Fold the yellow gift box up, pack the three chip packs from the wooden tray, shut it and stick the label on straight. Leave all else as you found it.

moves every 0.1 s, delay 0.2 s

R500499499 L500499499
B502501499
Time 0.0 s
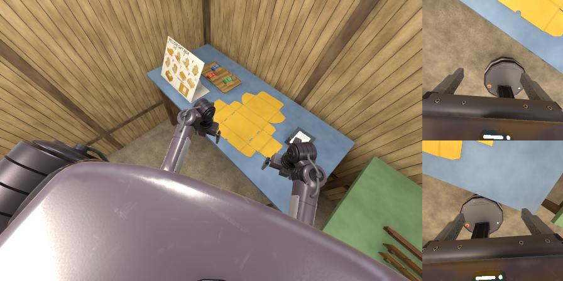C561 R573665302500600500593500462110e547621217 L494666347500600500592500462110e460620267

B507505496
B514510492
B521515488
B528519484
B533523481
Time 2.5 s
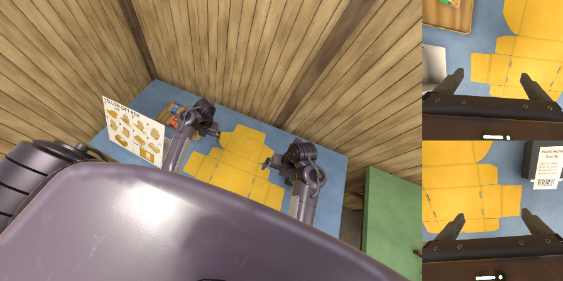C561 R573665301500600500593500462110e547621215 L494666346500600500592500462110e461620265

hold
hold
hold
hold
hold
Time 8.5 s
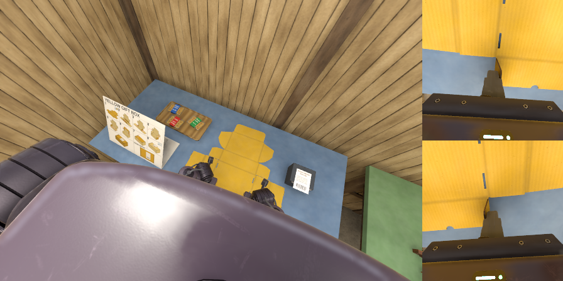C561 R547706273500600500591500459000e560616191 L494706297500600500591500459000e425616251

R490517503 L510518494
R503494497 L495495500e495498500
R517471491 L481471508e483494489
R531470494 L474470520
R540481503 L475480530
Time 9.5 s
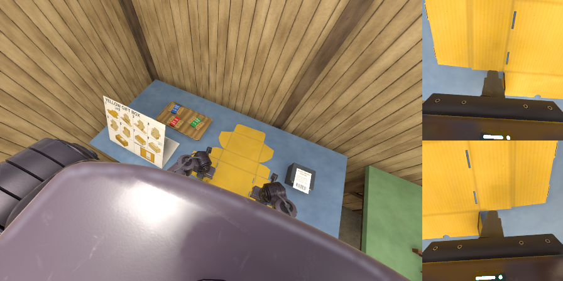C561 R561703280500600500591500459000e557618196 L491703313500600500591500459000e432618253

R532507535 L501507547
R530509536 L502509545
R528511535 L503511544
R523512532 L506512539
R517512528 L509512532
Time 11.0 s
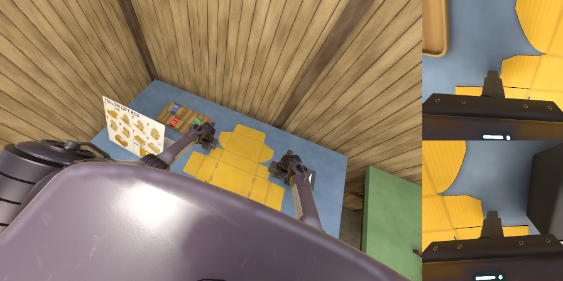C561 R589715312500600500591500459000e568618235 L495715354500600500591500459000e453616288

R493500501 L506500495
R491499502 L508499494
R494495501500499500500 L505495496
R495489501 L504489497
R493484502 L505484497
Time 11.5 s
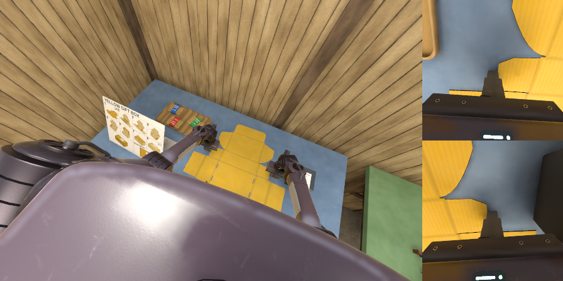C561 R587717313500600500591500458000e567617238 L498717353500600500591500459000e455615289

R492481502 L507481495
R490481503 L509481494
R489483504 L511482494
R487485505 L513485494
R486488505 L514488494
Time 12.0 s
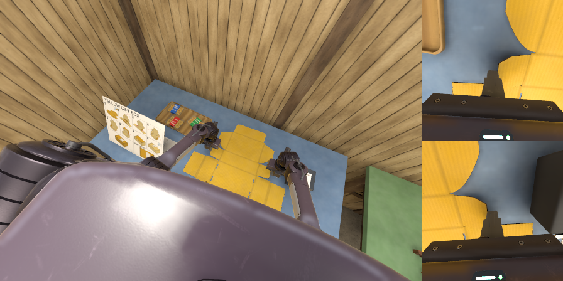C561 R586709314501600499591499459000e566619234 L499709352499600501591501459000e453617285

R485492506 L515492493
R483496507 L516496492
R480501508 L520501491
R479503509 L521503491
R475504510 L524504489
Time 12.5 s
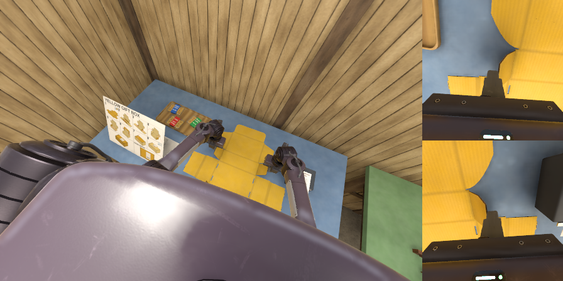C561 R579703317501600499591499459000e563619234 L506703350499600500591501459000e455618283

R472507510 L526506487
R475512509 L523512487
R480517508 L519518490
R484521506 L516521492
R489518504 L510517495
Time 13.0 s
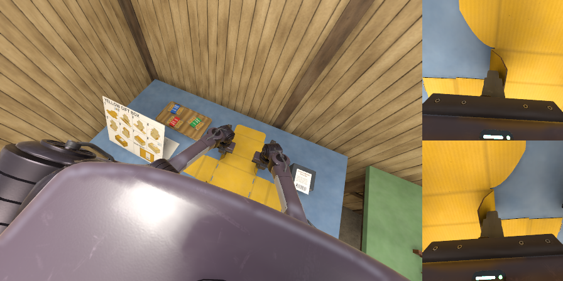C561 R566707323500600500591500459000e560618239 L519707344500600500591500459000e461617284

R503497498 L494494499497500501500
R516475492 L478471501494500502500
R525464489499500501500 L466466496490499504500
R526464491496500502513 L464474487486500506518
R519472497494500503500 L475487478484500507500
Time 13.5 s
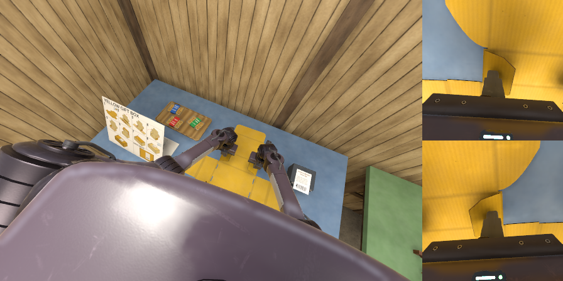C561 R565709323500600500591500459000e559617239 L519708342498600496591500459000e463616284

R508481502492500503530 L488499472483500508534
R502488508491500503500 L496507478483500508500
R500492511492500503500 L501508487485500507500
R499495508495500502500 L501503493491500504500
L499499496497500502500
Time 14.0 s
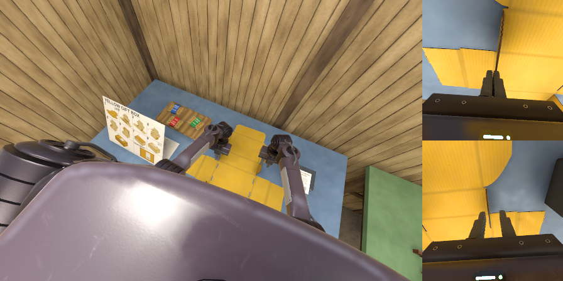C561 R573696323495599488591500459030e560616244 L508703332486594468592500460009e467615285

hold
hold
hold
L500500500
hold
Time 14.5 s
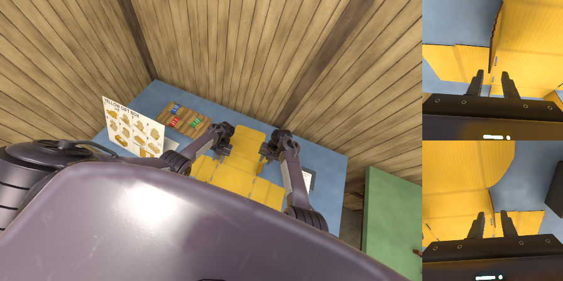C561 R572695325493598484591500459030e561614249 L509704330482590460591500460034e471612289

hold
hold
hold
hold
R499499498 L499499498
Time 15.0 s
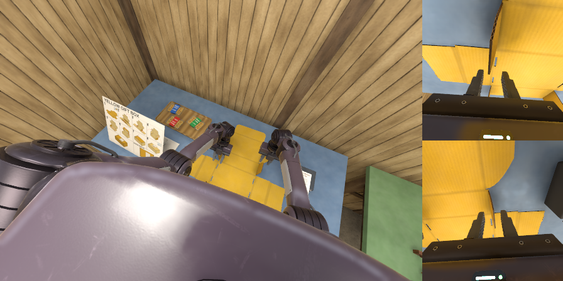C561 R573695325493598484591500459030e560614249 L509705330482590460591500460034e471612289

L499498498
hold
L499499499
hold
L499499499
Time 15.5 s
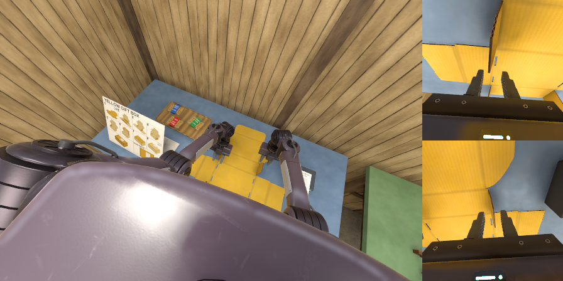C561 R572695325493598484591500459030e560614248 L509704330482590460591500460034e471612289

R499507497 L499499498
R498523495 L499499497
R496535497500500500494 L500499497
R494538500
R495528501501500500500
R498512500 L499499499
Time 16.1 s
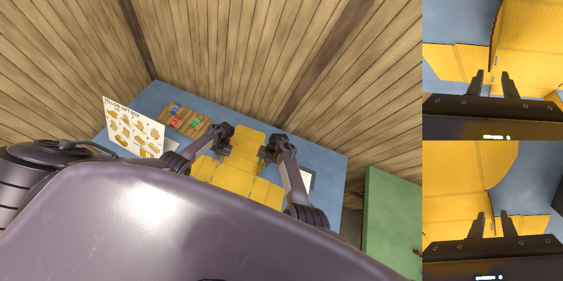C561 R572705324493598483591500459030e562612252 L509704330482590460591500460034e471613289

hold
hold
R500498497500500500476
hold
hold
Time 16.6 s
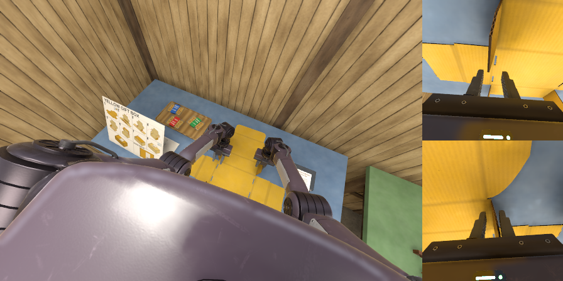C561 R570712325493599484591500459024e562609258 L509704329482590460591500460034e470613288

hold
hold
hold
R500497497506500497500e502511479
R499494496513500494500
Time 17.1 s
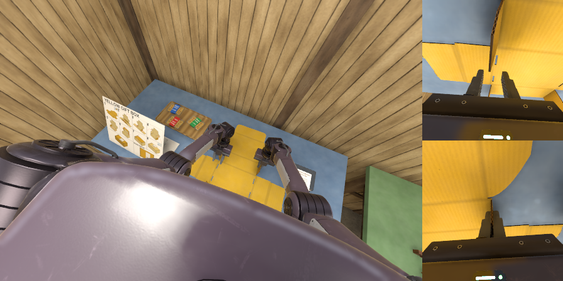C561 R571712325493598484591500459003e563609258 L509704330482590460591500460034e470613288

R498493493516500493500
R497493493517500493500
R497493494518500492500
R497493495518500492500
R497494495518499492500e515503464
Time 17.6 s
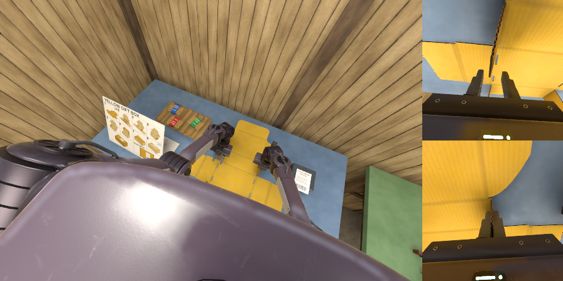C561 R570709323504600508591500459003e562618238 L509704330482590460592500460034e470613288

R497494494518499492500e517500467 L499500499500500500495
R497495493518500492500e516498471 L500502497
R496495493518500492500 L500505496500500500490
R496496492518500492500 L500507495
R496496492518500492500 L499507495
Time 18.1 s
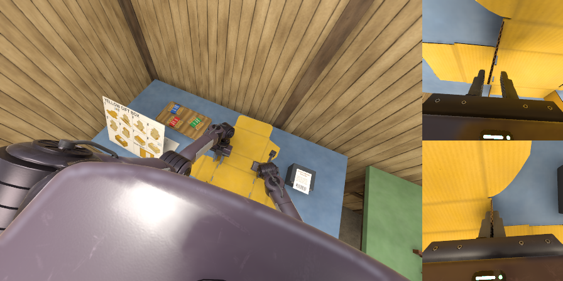C561 R568705320518591539591500459003e569620218 L509705329482590460592500460024e471612289

R497498494512500495500 L499504496
R499500497505500498500 L499501498
hold
L500499500500500499476
hold
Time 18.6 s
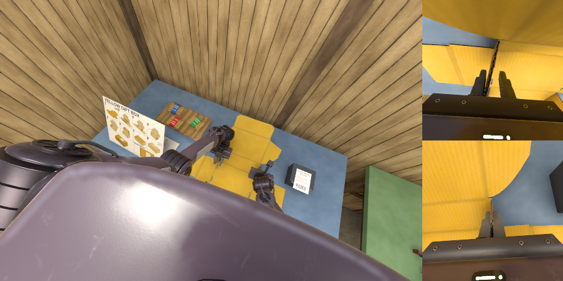C561 R567704318525579556591500459003e572619210 L509708328482590460592500460024e471612290

hold
hold
hold
hold
R500501500501500499528
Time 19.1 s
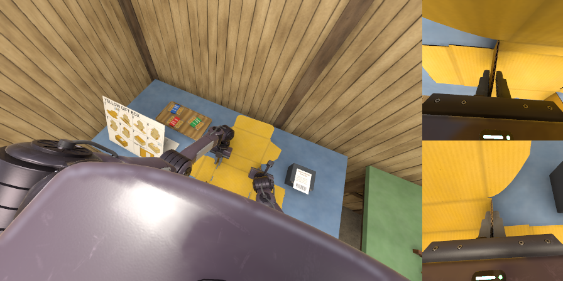C561 R567704318525579556591500459003e572618210 L509708328483590460592500460005e471612290

L500499499500500500500
hold
hold
hold
hold
R499497498 L499500499
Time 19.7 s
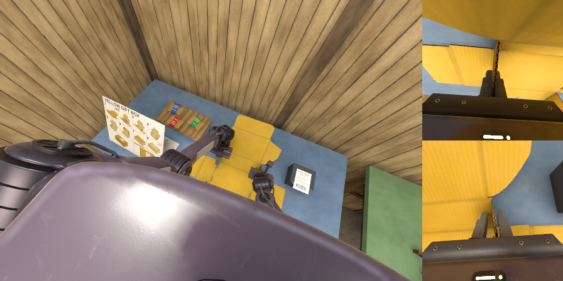C561 R567704318525579556591500459026e572619210 L509708328482590459591500459003e471612290

R494486485497500501500 L498503498507500497500
R488472470494500503500 L497506496514500494500
R485471465494502505500 L496508494517500492500
R483479467495506506506 L496509493517500492500
R483488472496510507500 L497509495517500493500e466509480
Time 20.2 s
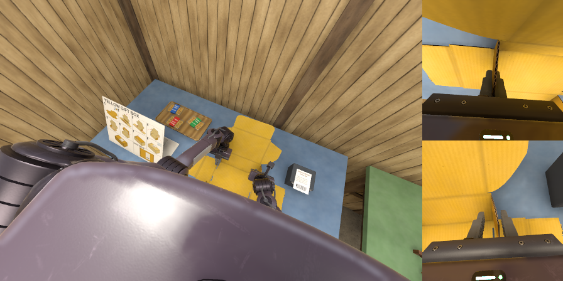C561 R564698311523582553591500459031e574617203 L508709327486594468591500459003e466616282

R483492476497513508511 L498510496517500493500
R483495478498514509500 L498511497516500493500
R483496479499515509507 L498512496516500493500
R484498481499515509500e488498489 L498513496516500493500
R485499483500515509509 L497514496515500493500
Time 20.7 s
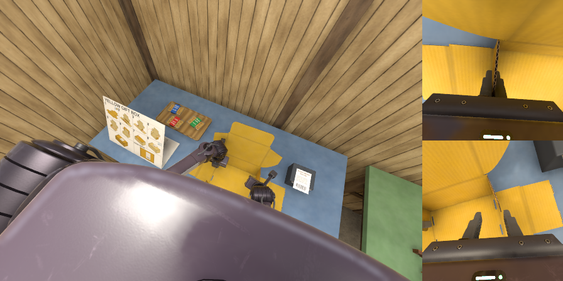C561 R556691297519588543581510443042e571615193 L508713326500600500591500460003e448621272

R486500484501515508500 L497512496509501496500
R486500486502516507509
R487500488502516506500 L498506497498500501500
R486501488502516506508
R486501489503516507500
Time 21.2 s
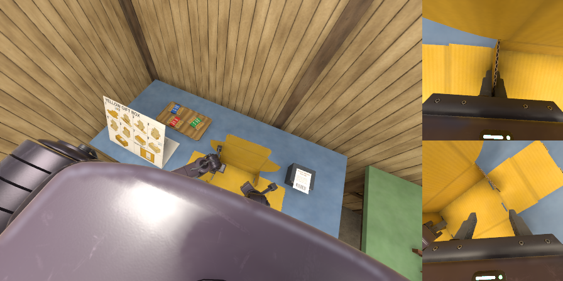C561 R548691288517591539558522422065e563614188 L509716326510597524591500459003e436620271

R487501489503515507509
R489501490502515506500
R490502490502516506509
R491502490503516507500
R493502490503516507506
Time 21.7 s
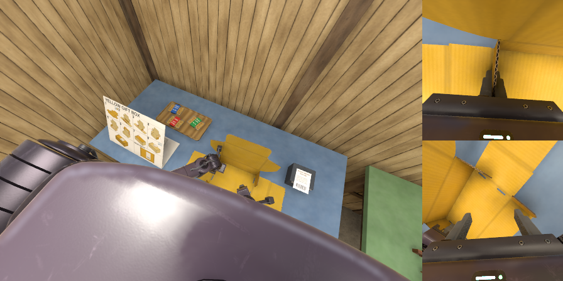C561 R541691282517591537530532410082e553612183 L509716326510597524592500460003e436620271

R496502490504516506500
R498503490505515506505e492493489
R500504489505515506500e495492488
R501505488506515506505
R501507489507515505500
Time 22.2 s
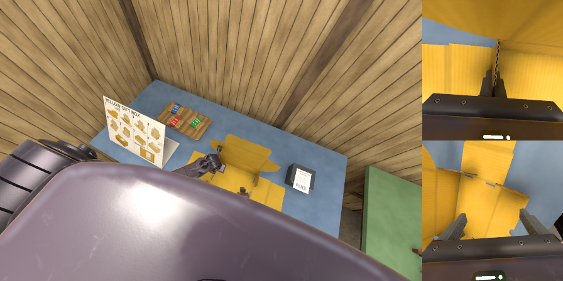C561 R538693277517591539497540408102e545609178 L509716326510597524592500460003e437620270

R501510491508514505503
R501515494506511504500
R501521497503507502500
R500519500502504501500
R500513500502503501500
